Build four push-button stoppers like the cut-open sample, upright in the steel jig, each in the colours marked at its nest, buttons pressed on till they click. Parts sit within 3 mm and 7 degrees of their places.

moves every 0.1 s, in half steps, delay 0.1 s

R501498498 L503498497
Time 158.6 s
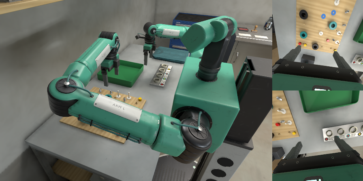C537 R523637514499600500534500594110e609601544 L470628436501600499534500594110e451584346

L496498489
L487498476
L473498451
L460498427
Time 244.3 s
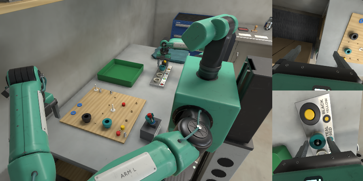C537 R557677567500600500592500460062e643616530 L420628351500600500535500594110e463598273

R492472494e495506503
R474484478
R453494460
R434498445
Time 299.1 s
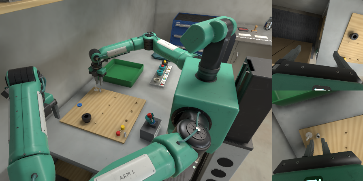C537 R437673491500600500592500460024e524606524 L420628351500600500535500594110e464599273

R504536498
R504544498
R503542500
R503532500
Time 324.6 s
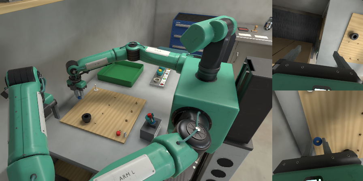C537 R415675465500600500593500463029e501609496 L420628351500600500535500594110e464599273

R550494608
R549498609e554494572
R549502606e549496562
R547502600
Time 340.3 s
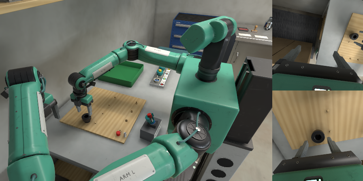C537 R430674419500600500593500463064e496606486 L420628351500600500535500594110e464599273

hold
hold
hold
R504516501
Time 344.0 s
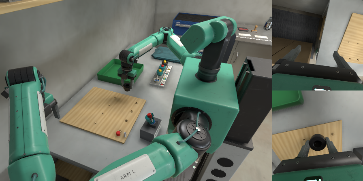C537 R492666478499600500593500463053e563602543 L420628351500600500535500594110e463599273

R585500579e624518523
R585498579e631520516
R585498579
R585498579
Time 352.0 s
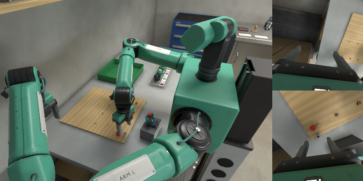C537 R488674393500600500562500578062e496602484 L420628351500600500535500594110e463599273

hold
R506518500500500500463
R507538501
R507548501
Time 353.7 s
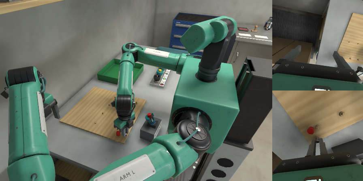C537 R489684393500600500562500578013e495609483 L420628351500600500535500594110e463599273

R502444501
R503420500
R503420503
R505444507
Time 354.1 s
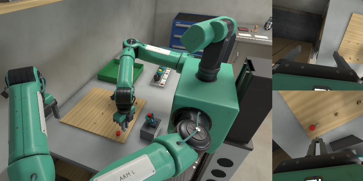C537 R489669393500600500562500578013e496601485 L420628351500600500535500594110e463599273

R509470526e513480524
R517486554e526486550
R525496582
R534500599
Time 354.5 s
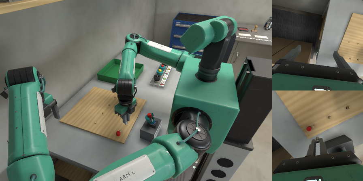C537 R492667403500600500562500578013e501598495 L420628351500600500535500594110e463599273

R535500608
R536500609
R536498609e585502598
R536498609e595500595
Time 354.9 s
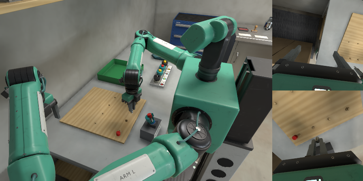C537 R499667426500600500562500578013e517598516 L420628351500600500535500594110e463599273

R538498607e603502589
R539498609
R540500607
R540500607
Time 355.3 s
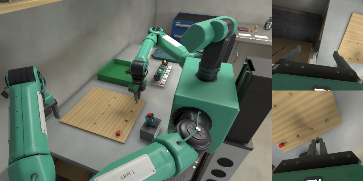C537 R507667448500600500562500578013e541600534 L420628351500600500535500594110e463599273

R542500606
R542498606e639512546
R543498604e642512536
R543498604500500500500
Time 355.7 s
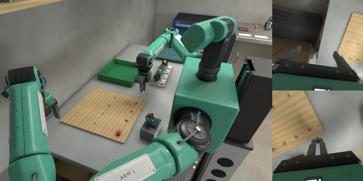C537 R516667474500600500562500579013e571603545 L420628351500600500535500594110e463599273

R545500605
R546500604
R549498604501500498500
R551498601
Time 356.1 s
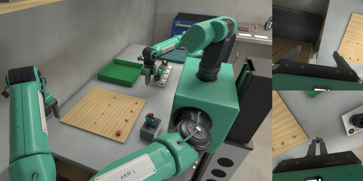C537 R525667493500600499562501579013e602610546 L420628351500600500535500594110e463599273

R551498598
R553498599
R553498599
R552498596
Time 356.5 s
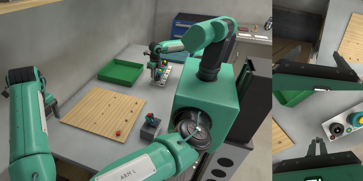C537 R536667514500600499562501579013e626615539 L420628351500600500535500594110e463599273

R545500580e561520471
R532500555
R517498530
R507498511
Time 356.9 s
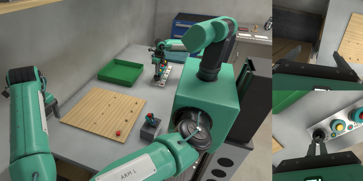C537 R543667527500600500562500579013e636618535 L420628351500600500535500594110e463599273

hold
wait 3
R501498496
R500496494
hold
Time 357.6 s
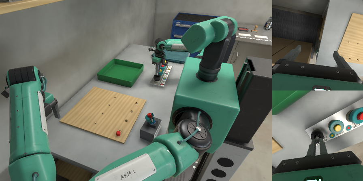C537 R543667527500600500562500579013e636618535 L420628351500600500535500594110e463599273

hold
hold
R503508497
R504516495
R505518497
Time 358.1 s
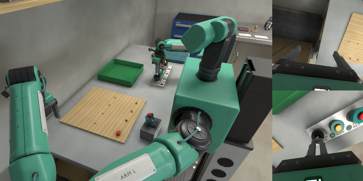C537 R543668527500600500562500579013e636618535 L420628351500600500535500594110e463599273

R504516498
R501520498
R501524498
R501522498
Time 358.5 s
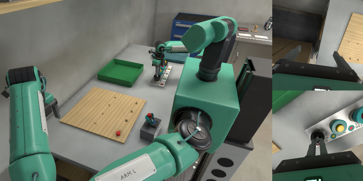C537 R543672527500600500562500579013e636618534 L420628351500600500535500594110e463599273

R501516498
R501508498
hold
hold
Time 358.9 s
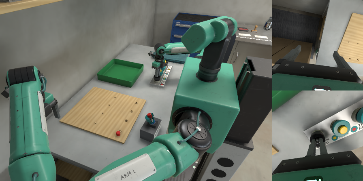C537 R543676527500600500562500579013e636618534 L420628351500600500535500594110e463599273

hold
R501498498500500500521
hold
hold
hold
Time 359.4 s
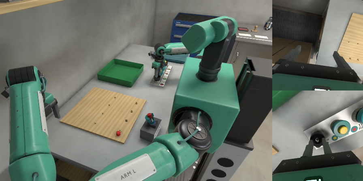C537 R543676527500600500562500579034e636618534 L420628351500600500535500594110e463599273

R501492498
R501484498
R500482494
R498490490500504500500
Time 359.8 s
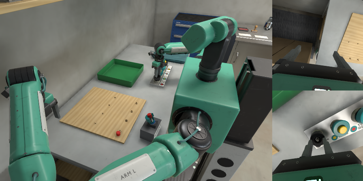C537 R543674527500600500562500579034e636617534 L420628351500600500535500594110e463599273

R488496471500510500500
R472498443500516500500
R462498418500522500500
R455498405500524500500
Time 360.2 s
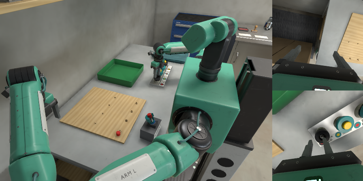C537 R539673518500600500568500573034e628616538 L420628351500600500535500594110e463599273

R453498398502524501500
R451498396502526501500e388478531
R453498398499526502500e376474526
R452498399499526502500e364470519
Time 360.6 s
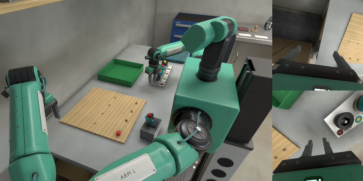C537 R529673497500600501581500559034e605611545 L420628351500600500535500594110e463598273

R453500398500526500500e356474512
R451500396500526500500e348476500
R450498398500526500500e344480486
R450498398499526502500e346482472
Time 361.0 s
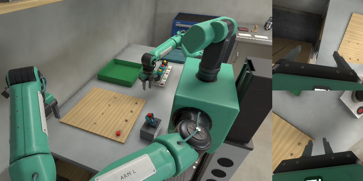C537 R518673476500600501590499543034e573606545 L420628351500600500535500594110e463599273

R453500398499526502500e350486460
R452500399499524502500e358490451
R450498398499524502500e363494439
R450500398499526502500e370494430
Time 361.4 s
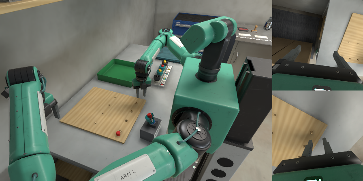C537 R508673454500600501597500526034e542603535 L420628351500600500535500594110e463599273

R452500399499526502500
R453500400499526502500
R454500399499526502500
R452498399499526502500
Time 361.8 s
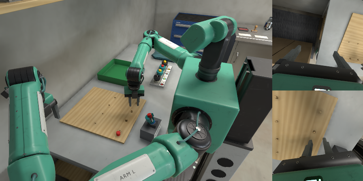C537 R497674432500600500600500507034e519603518 L420628351500600500535500594110e463599273

R452498399500526500500e417502406
R452498399499526502500e426500404
R452500402500524503500e435502403
R454500406499524502500e445506407
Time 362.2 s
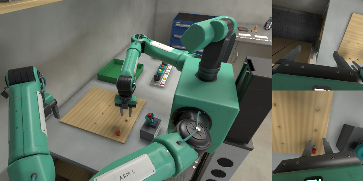C537 R487674410500600500599500488034e502603498 L420628351500600500535500594110e463599273

R462498421499522502500
R474498447499516502500
R486498473499510502500
hold
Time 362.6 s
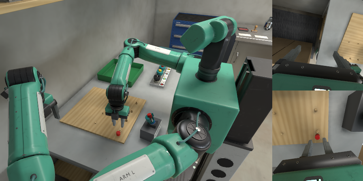C537 R479674396500600500597500474034e496604486 L420628350500600500535500594110e463599273

hold
hold
hold
hold
hold
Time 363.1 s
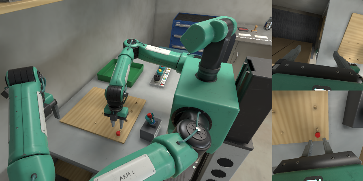C537 R479674395500600500596500473034e496604486 L420628351500600500535500594110e463599273

R503498503
hold
R503498503
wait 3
R503500503
hold
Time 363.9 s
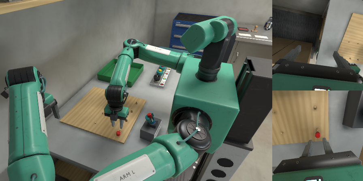C537 R479674396500600500596500473034e496604486 L420628351500600500535500594110e463599273

R504498501
hold
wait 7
R502498501503500500500
hold
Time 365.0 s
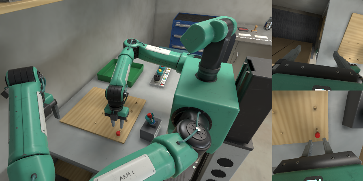C537 R479674396500600501596500473034e496604486 L420628351500600500535500594110e463599273

hold
R503500500
hold
hold
R503506500
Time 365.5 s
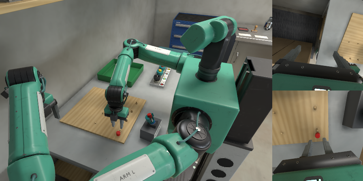C537 R480674395500600501596500473034e496604485 L420628351500600500535500594110e463599273

R503518500497500500500
R502530501
R503538503
R502542501
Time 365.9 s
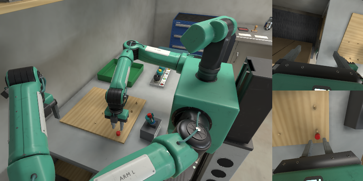C537 R480680395500600500596500473034e496607486 L420628351500600500535500594110e463599273

R503542500
R504534501
R502520501
R502508501
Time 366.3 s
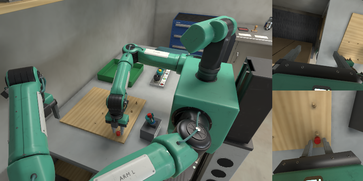C537 R480687395500600500596500473034e495612485 L420628351500600500535500594110e463599273

hold
hold
hold
R502498501500500500476
hold
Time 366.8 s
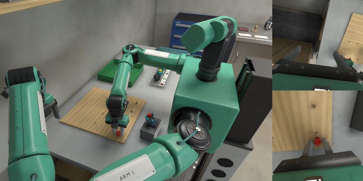C537 R479687395500600500596500473022e495612485 L420628351500600500535500594110e463599273

hold
hold
R503488500
R503468500
R503442503
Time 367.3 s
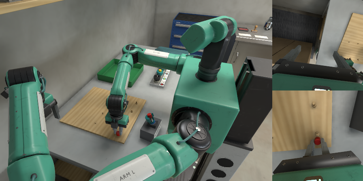C537 R479685395500600500596500473021e495610485 L420628351500600500535500594110e463599273

R505418507
R512418523
R527444549
R538472576
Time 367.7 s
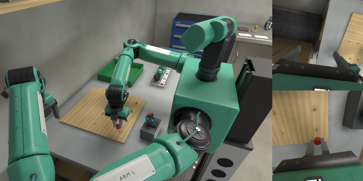C537 R481671398500600500596500473021e499602491 L420628350500600500535500594110e463599273

R546490594
R550496602e563492592
R554498603e572492592
R554498603
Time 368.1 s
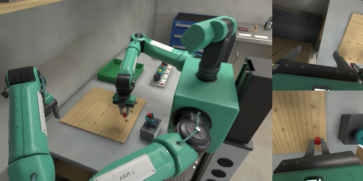C537 R490669418500600500596500473021e512600511 L420628351500600500535500594110e463599273

R552500603
R552500603
R553500605
R553498605e619502576
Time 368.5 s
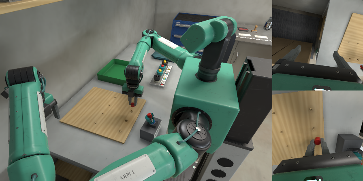C537 R502669442500600500596500473021e533602530 L420628351500600500535500594110e463599273

R554498603e626502567
R553498602e634510561
R552500603e642516552
R552500603e647520540
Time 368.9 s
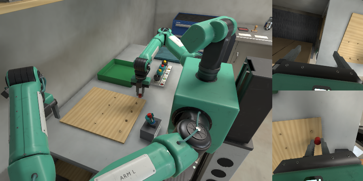C537 R511669462500600500596500473021e562604543 L420628351500600500535500594110e463599273

R550500602e647522527
R551498601e649522516
R551498601e646522503
R552498603
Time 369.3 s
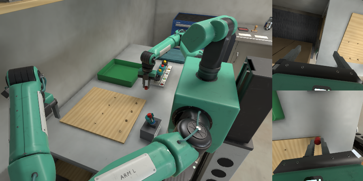C537 R522669484500600500596500473021e595609546 L420628351500600500535500594110e463599273

R550498602
R550500602500500500500
R550500602
R550498602
